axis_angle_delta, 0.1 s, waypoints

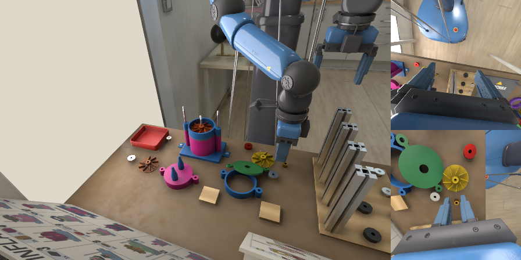R 368 68 47, 0 -1 -100, -100 1 0, 24. L 213 171 215, 0 0 -100, 0 100 0, 94. Base. Camera 830 22 462, -73 -33 -60, -36 93 -8

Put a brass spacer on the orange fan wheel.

right position: 0.1 1.6 -1.1; rotation: 0.41 -0.15 0.90 0.4
left position: 0.0 0.0 -0.1
base: 0.0 0.0 0.0
